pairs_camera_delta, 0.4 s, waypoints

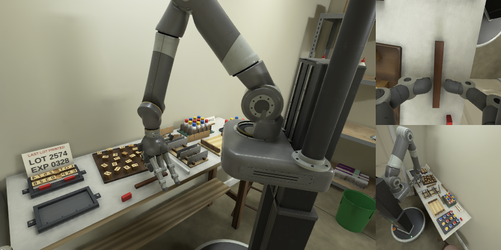R -142 201 867, -2 94 35, 65 28 -71, 18, tips 0 -23 157, 30 121 160, 0 19 159, -30 123 158. Base. Camera 571, 6 -92 -39

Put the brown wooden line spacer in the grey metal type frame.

position x=-7 y=+24 z=+0 grip=+1 thumb thumb_x=+0 thumb_y=+1 thumb_z=-1 index index_x=+0 index_y=+4 index_z=-3 middle middle_x=+0 middle_y=+1 middle_z=+0 ring ring_x=+0 ring_y=+1 ring_z=-1 | base forward=+0 left=+0 turn_left=+0.0
